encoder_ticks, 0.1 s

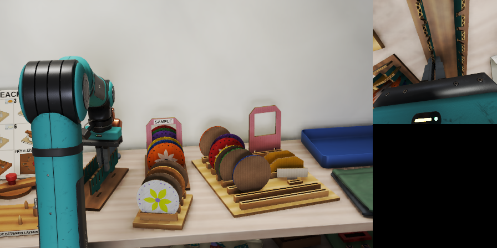R joints 3 6 104 0 69 11, 701 -34 68, 0 0 -100, 25 97 0, 5. Camera -861 -190 716, 95 -6 -32, -7 -100 -3
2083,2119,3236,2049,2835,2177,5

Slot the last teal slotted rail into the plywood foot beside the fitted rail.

2089,2118,3240,2064,2829,2167,0
